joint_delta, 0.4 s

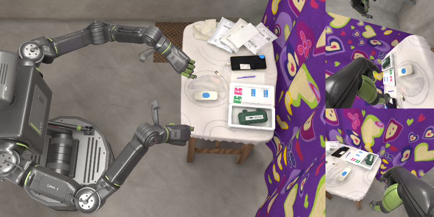R joints 87 23 -66 76 -118 71 -119, 643 -39 210, 3 40 -92, 100 -6 1, 39, tips 15 10 125, 15 83 126, 6 44 74, -10 40 66, -21 39 59. L joints 61 38 -36 81 63 -59 -50, 678 241 161, 61 15 -77, -43 89 -17, 43, tips 15 -7 124, 15 -87 126, 6 -44 74, -10 -40 66, -21 -39 59. Torso joints 234. Camera 640 -531 1610, -5 38 -92, 100 4 -3

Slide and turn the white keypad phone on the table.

R469482509468490440513499t501500499i501500499m500500500r500500500l500500500 L533417480334593558208501t500500500i501500500m500500500r500500500l500500499
